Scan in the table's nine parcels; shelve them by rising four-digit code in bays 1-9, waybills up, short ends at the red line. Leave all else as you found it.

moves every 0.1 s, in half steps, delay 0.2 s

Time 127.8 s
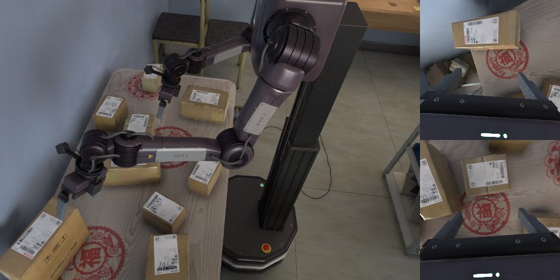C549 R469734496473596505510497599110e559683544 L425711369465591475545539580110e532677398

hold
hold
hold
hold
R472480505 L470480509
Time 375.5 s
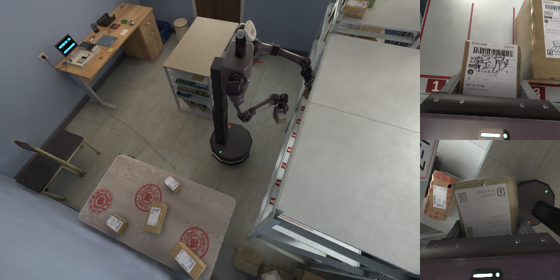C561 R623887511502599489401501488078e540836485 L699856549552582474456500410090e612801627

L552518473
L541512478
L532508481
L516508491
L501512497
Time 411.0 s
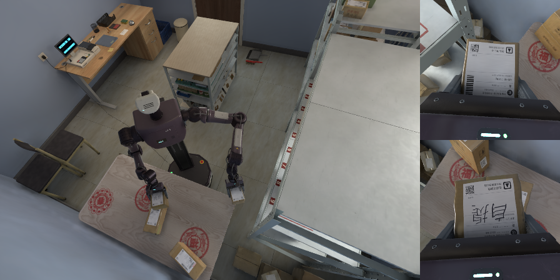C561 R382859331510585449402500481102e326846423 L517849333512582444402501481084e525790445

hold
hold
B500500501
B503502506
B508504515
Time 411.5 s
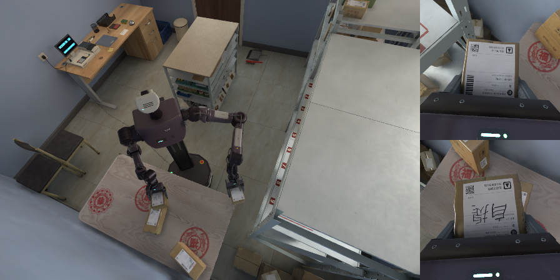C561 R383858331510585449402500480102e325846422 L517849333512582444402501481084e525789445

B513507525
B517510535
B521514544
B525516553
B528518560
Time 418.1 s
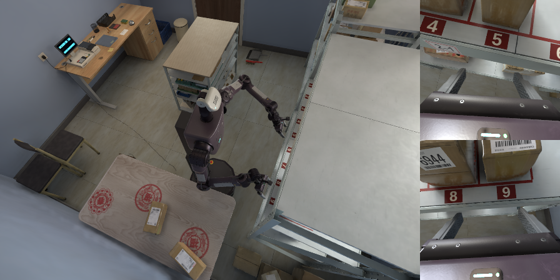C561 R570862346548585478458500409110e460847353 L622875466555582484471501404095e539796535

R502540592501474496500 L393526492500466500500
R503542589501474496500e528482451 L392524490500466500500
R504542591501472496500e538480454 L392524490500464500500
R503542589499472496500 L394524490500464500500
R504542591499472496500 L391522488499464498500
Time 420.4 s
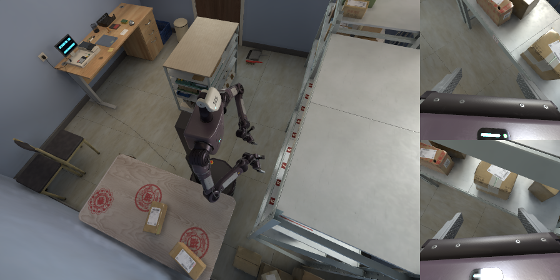C561 R572885398558581504507500400110e474838334 L562892463553581523540500408110e528814532

B500498478
B499497473
B499496468
B500496462
B500496457
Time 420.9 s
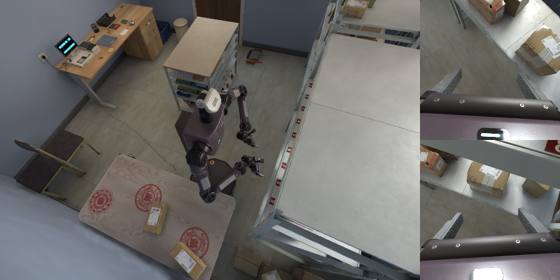C561 R569885390558581500500500400110e467838333 L564892455555581519533500406110e535814526

B499496453
B499495448
B499494444
B499494440
B499494436
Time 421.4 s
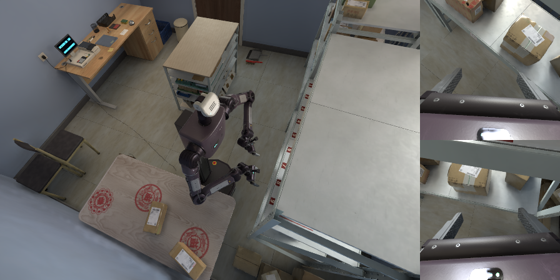C561 R560885370557581490483500401110e450838331 L566892435557581509517500401110e549814510

B499493432
B499493429
B499493426
B499492424
B499492422
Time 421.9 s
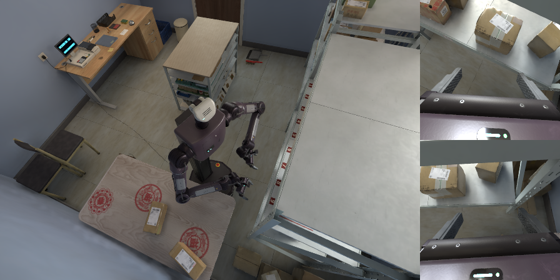C561 R540885344553581476459500409110e423838334 L562892406558581495491500400110e565814483

B499492420
B499492418
B499492417
B498492416
B498492416
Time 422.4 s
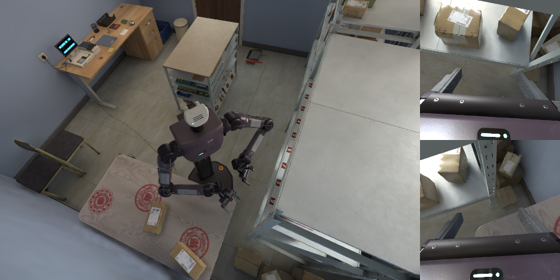C561 R509885321543581461433500426110e394838347 L548892373554581477462500408110e574814445

B499492416
B499491416
B499491417
B499492419
B498493420
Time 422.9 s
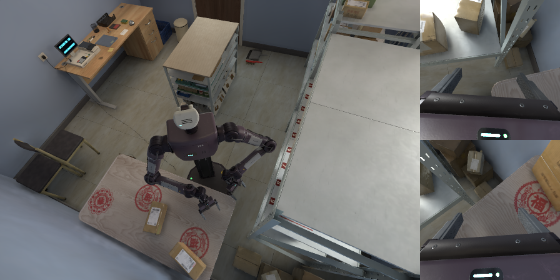C561 R473884309530581450414500448110e369838369 L526892347545581463436500423110e571814405

B498492422
B499492424
B499493426
B499493429
B499493433
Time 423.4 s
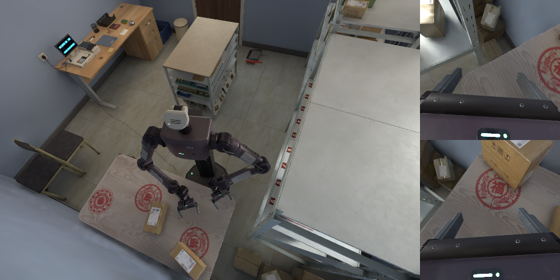C561 R430884308512581443402500480110e353838396 L492892326530581450414500448110e556814369

B499494436
B499494440
B499494444
B499495448
B499496453
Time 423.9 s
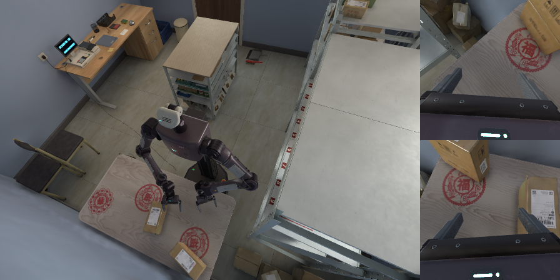C561 R400885316498581442400500503110e346838422 L465892319517581445405500470110e536814344

B500496458
B500496463
B500497467
B500497473
B500498479
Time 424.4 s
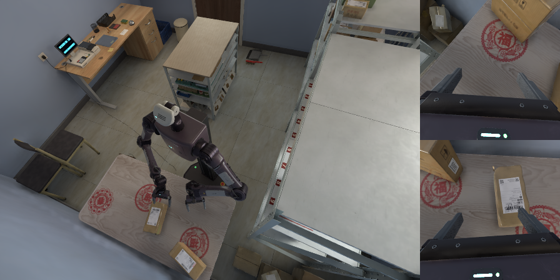C561 R378885328487581443403500523110e346838440 L442892318506581442401500489110e519814330

B499498484
B499499489
B500500495
hold
hold
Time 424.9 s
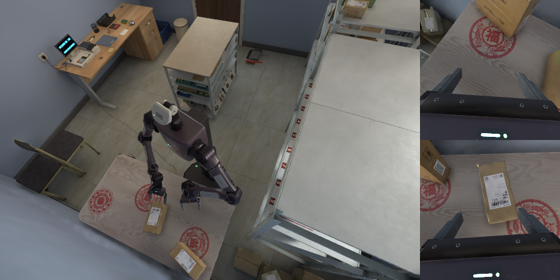C561 R370885334482581444405500530110e346838449 L433892319502581442400500497110e510814325

hold
hold
hold
R500502503 L500502503
R500512503e502514499 L500512503e498516501
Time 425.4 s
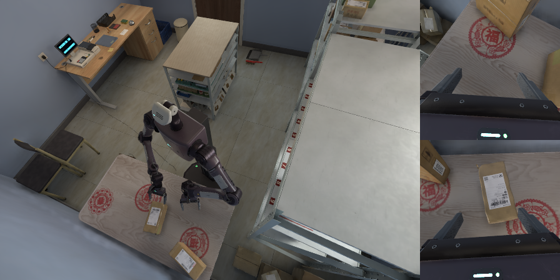C561 R370885334482581445405500530110e347838449 L433892319501581442400500497110e510814325

R500528503e502532499 L500528503e503532503
R500536503e503542500 L501536502e503542503
R501532502e502538499 L501534502e501538502
R501522502e502526499 L500522503e501526502
Le500512503
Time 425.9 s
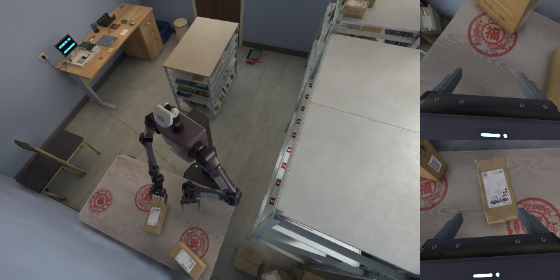C561 R370890334482581445405500530110e346844449 L433897319501581442400500497110e510820325

hold
hold
hold
hold
R496504498500498500500 L493494469500490500500
R491508492 L486486436500478500500e520544556
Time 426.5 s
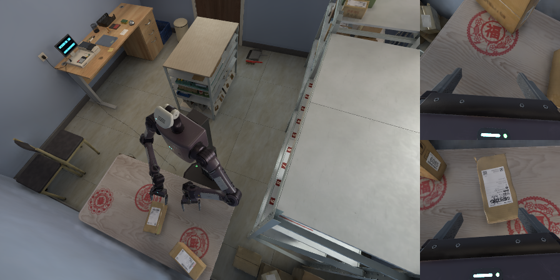C561 R370893334482581445405500530110e346847448 L433900319501581442400500497110e510823325

R488510489500498500500 L488484419500472500500
R487510490500496500500 L485478409498472501500
R485510489500496500500 L484478405499470498500
R484512487500496500500 L484478405499468498500
R484510487500496500500 L482478406498468501500
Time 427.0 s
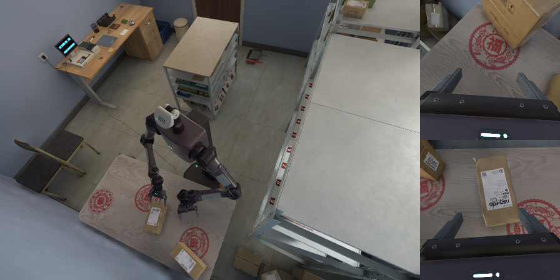C561 R368895332483581444404500529110e347848447 L431897305511582443402500481110e511834338

R487510487500496500500 L479476406498468501500
R487510487500496500500 L481476407499468498500
R487510487 L481476407499470498500
R487512490500496500500 L481478407498470501500
R487510487 L481476407498468501500
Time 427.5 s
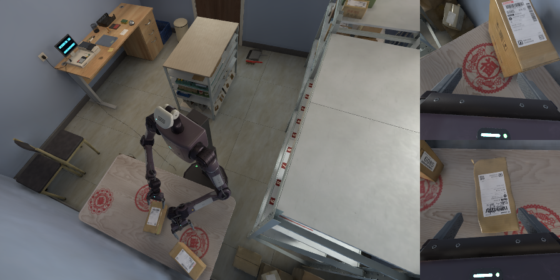C561 R363899327486582444403500525110e348848445 L425891275530581450414500449110e492845339

R487510487499496498500 L481476407498470501500
R487510487499496498500 L481476407498470501500
R489508493 L484482430497476500500
R496502498 L493488469
L500494497
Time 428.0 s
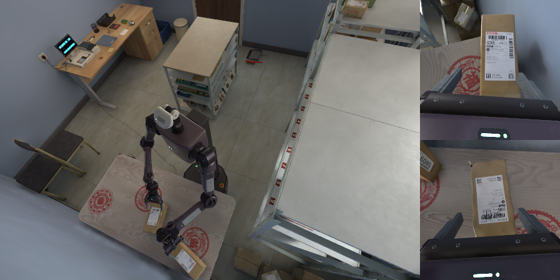C561 R360902323488582443402501521110e348848442 L420886249543582461432500426110e469838325

hold
L501498504500500500500
hold
L498498501
hold
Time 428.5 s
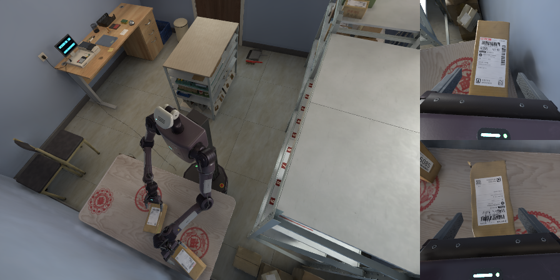C561 R359902323488581443402501521110e348848442 L419885245545581463436500423110e465836323

R500498503
R500500503498498501500 L501496504
L501494504
hold
hold
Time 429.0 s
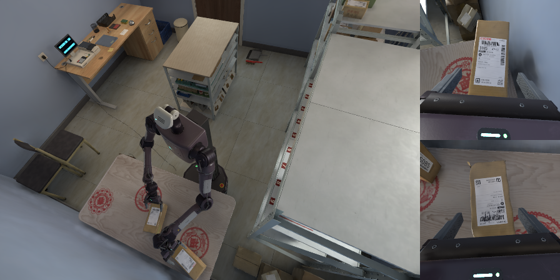C561 R359903322488581443402501521110e348848442 L419885244545581463436500423110e464836323

hold
R493502495497502487500
R487508487495502475500
R487514485496500470500
R488516482494500471500
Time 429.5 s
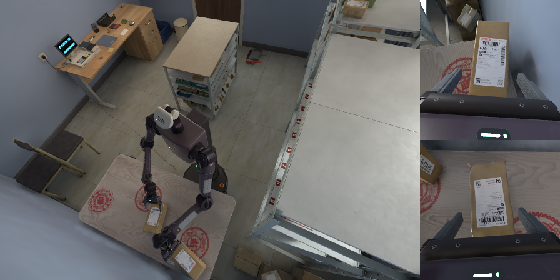C561 R358904321493581442403507521110e349848442 L419884245545581463436500423110e465836323

R492526478496500483500
R495534475
R508526481
R517514489499502506500
R515508496501502514500
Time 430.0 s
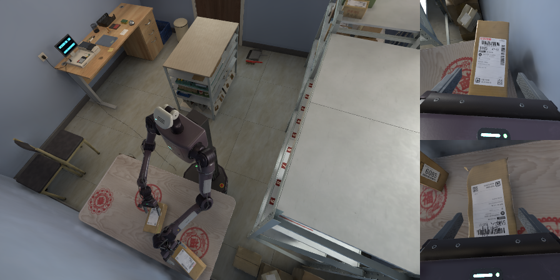C561 R355910315507579440405524521110e352849436 L419884245545581463436500423110e465836323

R511510501505498519500
R506510501505498522500
R503510500504500520500 L503502500
R502510499503500513500 L509516495
R500512497502500506500 L517528489
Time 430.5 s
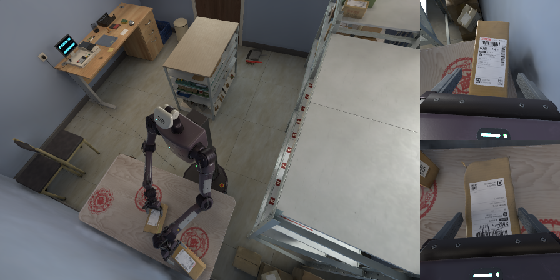C561 R358914314493581442403507522110e353849433 L419885245545581463436500423110e465836323

R499512496501500504500 L520534486
R499510496501498504500 L521534485
R498512494500498503500 L524536485
R497518490 L524538485
R497520487 L523540484
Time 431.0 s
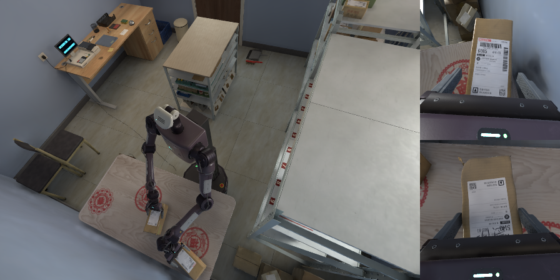C561 R358917312488582444402500521110e353849430 L424893240545581463436500423110e465835322

R497520487 L523538484
R495522488 L521538485
R495518488 L520536486e483484488
R498510494 L513520494e487486490
L506502501
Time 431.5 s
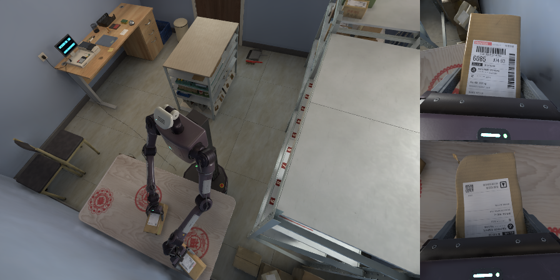C561 R357924308488582444402500521110e355848424 L430905235545581463436500423110e463834321

hold
R499498506500500500460 L501496504501502502460
R498498504500500500460 L501496504501502502460
R500498503500502500460 L501498504500500500460
hold
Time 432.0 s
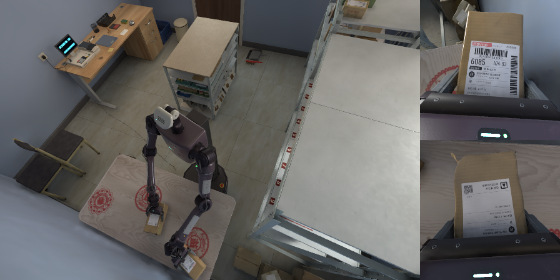C561 R357925307488582444402500521110e356848423 L431907234544582463435500424110e463833320

L500496503
R500498503500500500490 L500496503500500500460
R500498503500500500490 L501496504500500500490
R500498503500500500490 L501496504498500501490
L501496504498500501490
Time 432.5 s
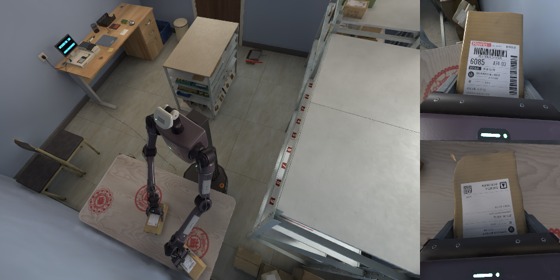C561 R357925307487582444402500522108e356848423 L431907234544582463436500424097e463833320

hold
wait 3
R500470503e489494499 L500470503
R501442504 L499442508500504500500
R500414510497504500500 L493420526498514501500
R497402528497510500500 L490412554498524501500
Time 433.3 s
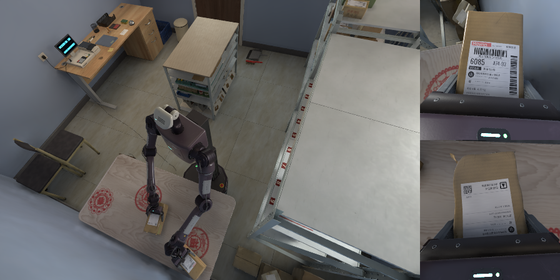C561 R357923308487582445402500522108e355848424 L431906234544582463435501424097e464833320

R496406539498514501500 L490418576497530500500
R496418542498518501500 L490430586497532500500
R495426541497518500500 L489442587499534498500
R492428540497518500500 L486444587499534498500
R493428542498518501500 L486444590500532500500
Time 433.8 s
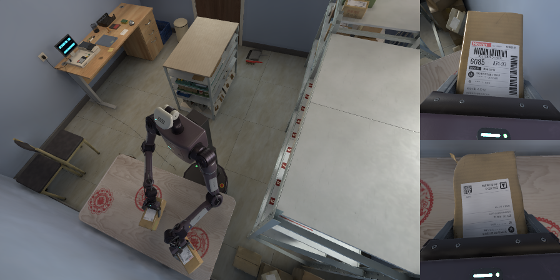C561 R356901315481582446405499532108e352849434 L429887249534582454420500441097e482842330

R494428544498520501500 L487442591500532500500
R496426545497520500500 L485442592497534500500
R493426545497520500500 L485444592497534500500
R494428544500518500500 L485444592500534500500e507520559
R494428544500518500500 L485444592500534500500e500522562
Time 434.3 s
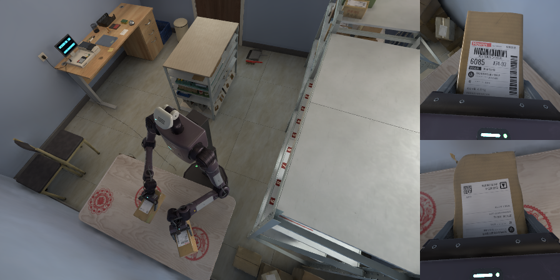C561 R354883326472582450413500549108e352850442 L426873273518581445405500470097e493848345

R496428545497520500500 L485444592498534501500e500518560
R494432544497518500500 L486446587498532501500e499514555
R497456528498510501500 L492464556500518500500e495508532
L497484521e494502508
Le495502497
